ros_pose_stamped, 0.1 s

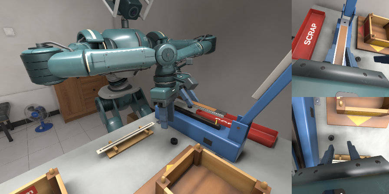R 481 -160 897, 14 -1 -99, 27 -96 5, 41. L 474 -3 914, 74 0 -67, -1 -100 -1, 29. Base. Camera 714 -455 1149, -69 60 -40, 66 75 -2
right_pose: {position: {x: 0.4809, y: -0.1602, z: 0.8973}, orientation: {x: 0.988, y: 0.139, z: 0.071, w: 0.013}}
right_gripper: {position: 0.0408}
left_pose: {position: {x: 0.4739, y: -0.0031, z: 0.9144}, orientation: {x: -0.913, y: 0.008, z: -0.408, w: 0.002}}
left_gripper: {position: 0.0294}
base: {forward: 0.0000, left: 0.0000, turn_left: 0.000}

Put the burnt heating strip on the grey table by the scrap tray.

right_pose: {position: {x: 0.4792, y: -0.1291, z: 0.8999}, orientation: {x: 0.984, y: 0.107, z: 0.140, w: 0.021}}
left_pose: {position: {x: 0.4869, y: 0.0369, z: 0.9364}, orientation: {x: -0.913, y: 0.008, z: -0.408, w: 0.001}}
left_gripper: {position: 0.0000}
